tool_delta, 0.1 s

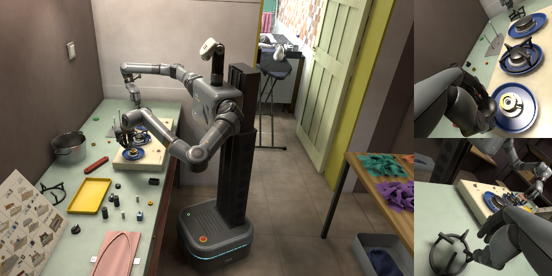R -442 843 1911, 4 100 -9, 49 -10 -87, 22, tips 17 27 124, 25 66 125, 6 66 125, -13 40 67. L -368 807 1305, 0 100 2, 69 2 -73, 35, tips 17 -18 123, 26 -70 125, 6 -68 124, -14 -43 56. Base. Camera 1762, 2 50 87, 100 -4 0

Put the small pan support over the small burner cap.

R500499503501500500501t500500500i500500500m500500500r500500500 L500500500500500500485t502483497i499509498m500506498r500500500 B500500500
